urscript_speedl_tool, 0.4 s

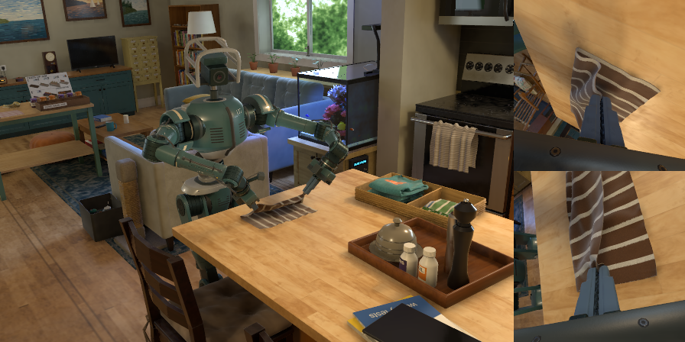R -48 767 1770, 30 79 54, 55 32 -77, 2. L 166 773 1918, -63 77 -13, 54 32 -78, 2. Base. Camera 843, -2 33 94, 100 5 0

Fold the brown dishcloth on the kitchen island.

speedl(in_tool([-0.018, 0.062, 0.027, 0.22, -0.07, 0.12]), a=5) # right
rq_move(243) # right
speedl(in_tool([0.019, 0.061, 0.031, 0.22, 0.01, -0.15]), a=5) # left
rq_move(255) # left
set_base([0.000, 0.000, 0.000])
